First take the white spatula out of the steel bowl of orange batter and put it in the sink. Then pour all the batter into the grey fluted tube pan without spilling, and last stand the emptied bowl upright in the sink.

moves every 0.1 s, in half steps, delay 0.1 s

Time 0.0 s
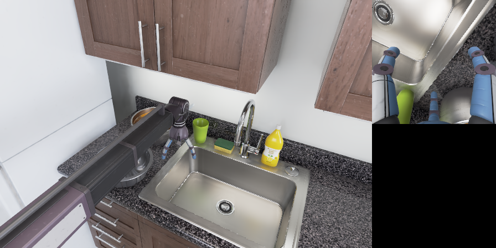C534 R494696478500600500412500547142t500418647i571541647m429541647e483634456

hold
R500500500502500500500t500506500i495497500m505497500
R500500500506500501500t500512500i490494500m510494500
R500498502517500504500i490494500m510494500
R501496506529500506500t500509499i491495499m509495499
R504488512546502507500t500506500i491495500m509495500
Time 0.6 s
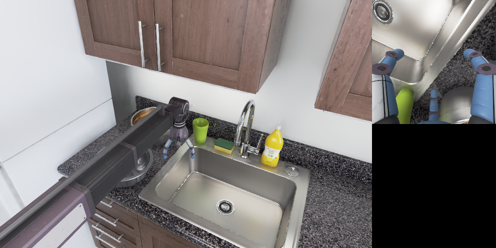C534 R494696479500600503412498547127t500428647i562536647m438536647e483634455

R503476520560504507500t500506500i490495500m510495500
R504460530570506508500t500506500i490494500m510494500
R506444538576508507500t500507500i490494500m510494500
R507428547578512507500t500507500i490494500m510494500
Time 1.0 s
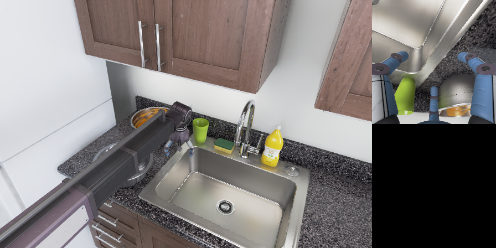C534 R495693482496596529413482546106t500436647i551530647m449530647e485634443

R508414553578514505500t500508500i490494500m510494500
R509402559578518505500t500508500i490494500m510494500
R507394564575520503500t500509500i490494500m510494500
R508386568573524503500t500509500i490494500m510494500
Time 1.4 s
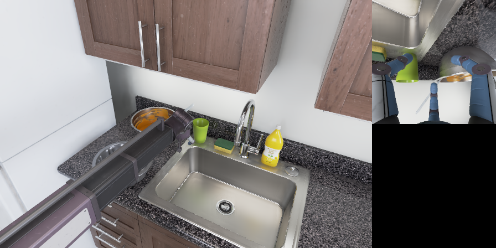C534 R496679492496573568417460539079t500447647i538522647m462522647e484634428

R506382570571526504500t500509500i495497500m505497500
R504382570568528506500t500512500i495497500m505497500
R503382572564530507500t500512500
R500392571558530508500t500503499i494496498m506496498
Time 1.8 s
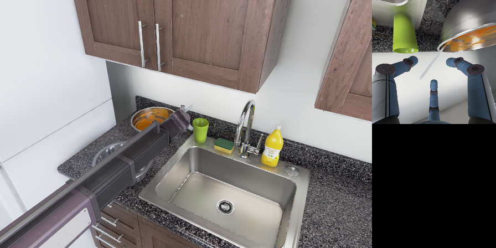C534 R497663502504547588422446533062t500457647i532518647m468518647e481634427

R499404565550528509500t500511497i483491494m517491494
R500426553539522506500t500501500i499500500m501500500
R497448537527516506500t500509498i493496498m507496498
R499468522517510504500t500499502i509505503m491505503
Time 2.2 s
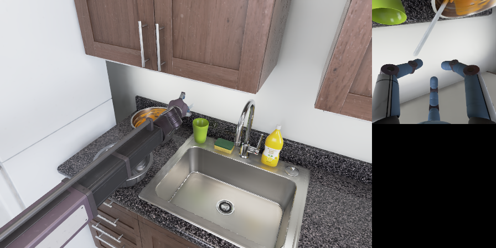C534 R497646513518520596430434526040t500467646i522513645m478513645e474634433

Rt500499501
hold
hold
hold
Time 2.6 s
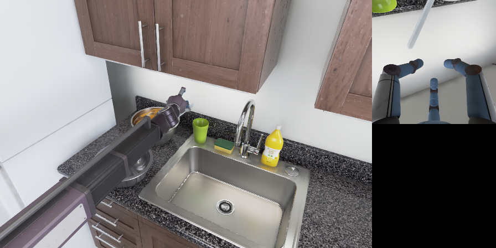C534 R497643515520515597431432525051t500466647i529517647m471517647e473634434

hold
R500502500
R500510500e500510500
R500524500e500524500
R500544500e500540500
R500562500e500554502
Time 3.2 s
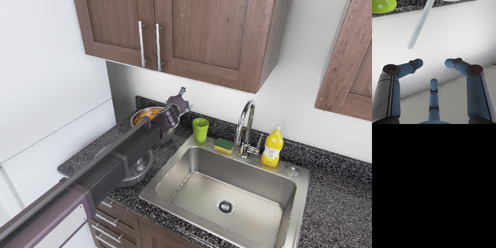C534 R497644515520515597431432525052t500466647i529517647m471517647e473635434

R500574500e500562502
R500574500e500564502
R500574500e500564502
R500570500e500564500
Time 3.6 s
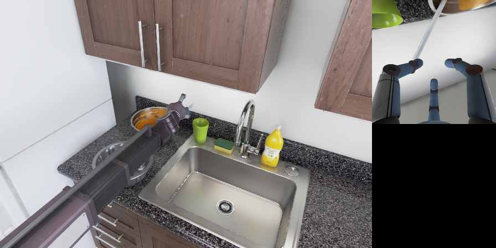C534 R497655515520516597432432526052t500466647i529517647m471517647e473646434

R500570500e500564500
R500564500e500564500
R500552500e500560500
hold
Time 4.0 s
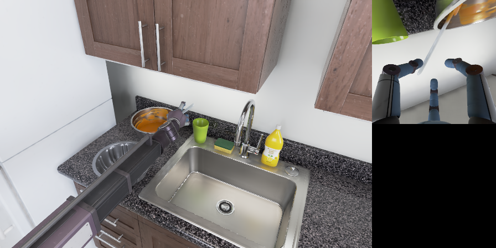C534 R497664515520516597432432526052t500466647i529517647m471517647e473654434

hold
hold
hold
hold
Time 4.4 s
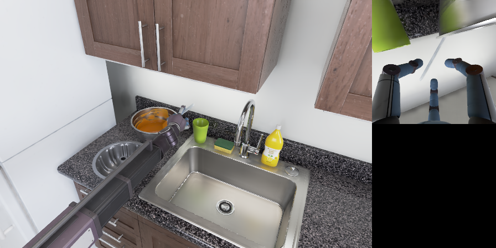C534 R497668515520515597431432525052t500466647i529517647m471517647e473659434

R503500506
R506502511
R512502525
R516502538500498500500
R519502550
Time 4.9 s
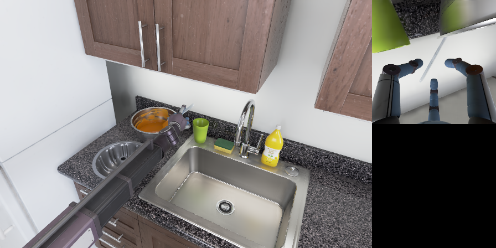C534 R498668517520515597431432525052t500466647i529517647m471517647e473659435

R520502554500498500500
R517502544500498500500
R513502530
R507500517
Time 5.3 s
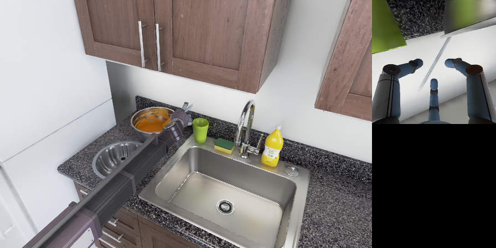C534 R501668525519516597431432525052t500466647i529517647m471517647e477659444

hold
hold
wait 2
Rt500506500i495497500m505497500
Rt500511500i490494500m510494500
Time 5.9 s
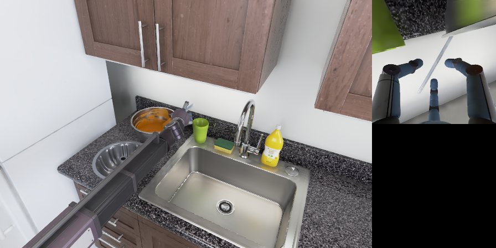C534 R501668526519515597431432524052t500466647i529517647m471517647e478659445

Rt500512500i490494500m510494500
Rt500504500i498499500m502498500
Rt500507497i491495496m509495496
Rt500502500i498499500m502499500
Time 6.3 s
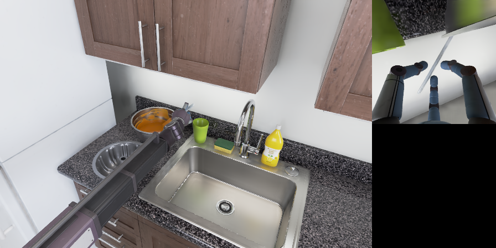C534 R501668526519515597431432524032t500477647i521512647m479512647e478659445

Rt500504499i495497498m505497498
Rt500509496i488493494m512493494
Rt500500501i500500501m500500501
Rt500501500i498499500m502499500
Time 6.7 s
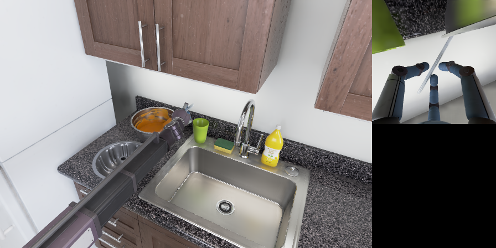C534 R501668526519515597431432524014t500484644i512507643m488507643e478659445

Rt500507498i493496497m507495497
Rt500515493i483490490m517490490
Rt500513494i485491491m515491491
Rt500516491i485489489m516489488
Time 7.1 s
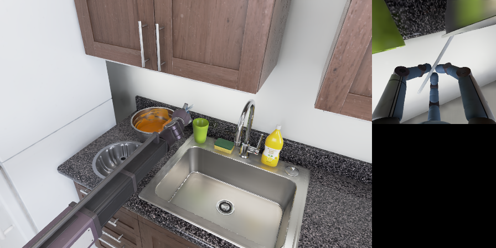C534 R501668526519515597431432524004t500487644i506506641m493506642e478659445

Ri486490489
Rt500516491i485489489m516489488
hold
hold
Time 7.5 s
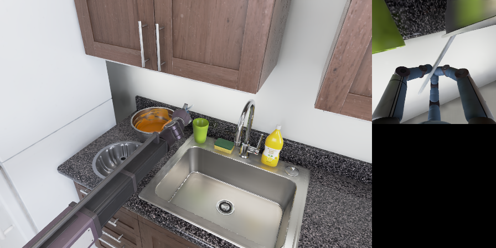C534 R501668526519515597431432524003t500488643i504506641m493505642e478659445

Rm516488488
hold
R500494500
R500482500e500484500
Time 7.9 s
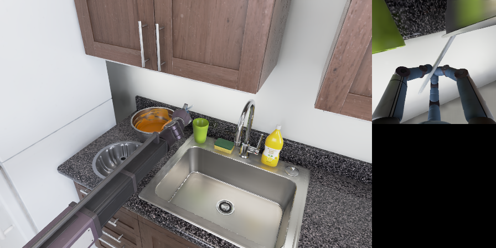C534 R501668526519515597431432524003t500488643i504506641m493505642e478659445

R500468500e500468500
R502450500e500454500
R502436500e500444500
R502424500e500438498
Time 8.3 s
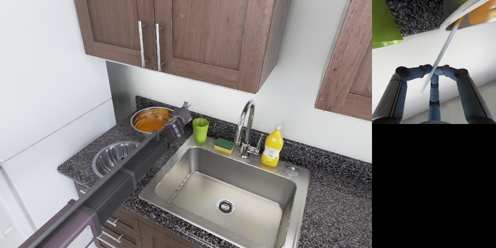C534 R501664526519515597431432524003t500488643i505505641m493506642e478653445

R500424500e500436498
R500426500e500436500
R500428500e500436500
R500430500e500436500
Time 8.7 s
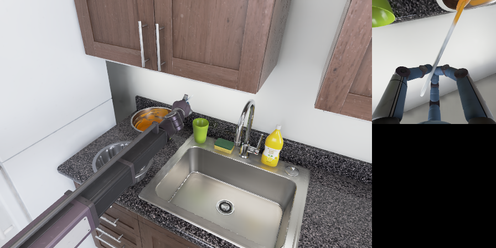C534 R501653526519514597431432523003t500488643i505505641m494506642e478643445

R500430500m515486488e500436500
R500432500e500436500
R500432500e500436500
R500430500e500436500
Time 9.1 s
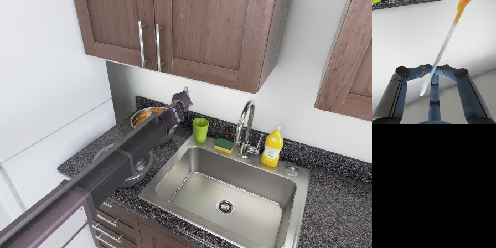C534 R501643526519514597431432523002t500488643i505505641m494506643e478633445

R500430500e500436500
R500430500e500436500
R500434500e500436500
R500444500e500436500
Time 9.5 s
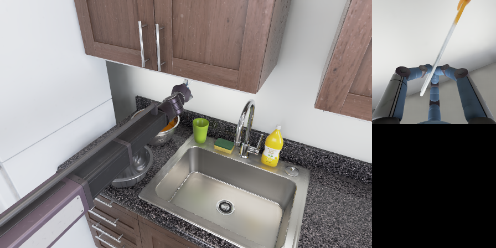C534 R501633526519514597431432523002t500488643i505505641m494506643e478623445

R500458500m514485487e500450500
hold
hold
hold
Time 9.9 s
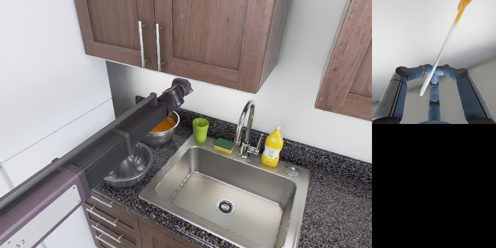C534 R501627526519515597431432524002t500488643i505505641m494505643e478617445

hold
hold
hold
hold
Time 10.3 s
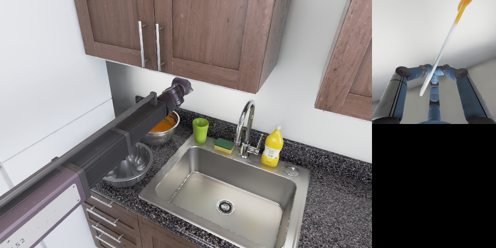C534 R501626527519515597431432524002t500488643i505505641m494505643e478617445

hold
hold
hold
hold
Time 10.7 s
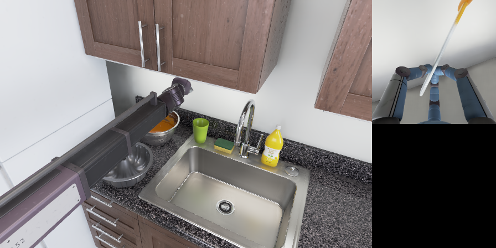C534 R501626527519515597431432524002t500488643i505505641m493505643e478617445

Rt501516491m513484487
hold
hold
hold
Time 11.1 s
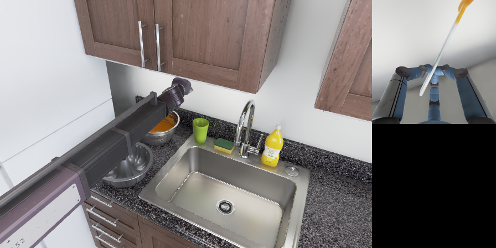C534 R501626527519515597431432524002t500488643i504505641m493505643e478617445

R501502494498500502500
R504504487499500506500
R508512473496502513500
R516520455495504523500
